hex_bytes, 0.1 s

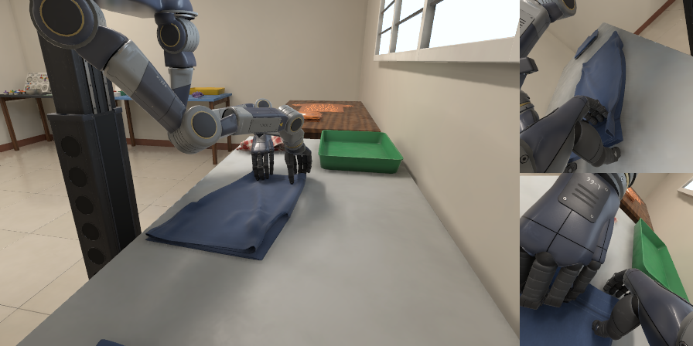R 113 369 962, 5 100 -7, 32 5 94, 57, tips 15 10 124, 21 82 125, 4 83 125, -12 83 122, -28 85 109. L -1 369 996, 10 99 -7, 12 6 99, 57, tips 15 -11 124, 21 -83 125, 4 -83 125, -12 -83 121, -28 -85 110. Base. Camera 386, 0 35 94, 100 1 0

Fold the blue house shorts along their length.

80080080080080080075C7F88367FF7FD7B27FE8007B98008017BB8008007BF8008007F68018008008007847FA7B47FF7FF8447FF7FF8437FF8008428007FE833800800800800
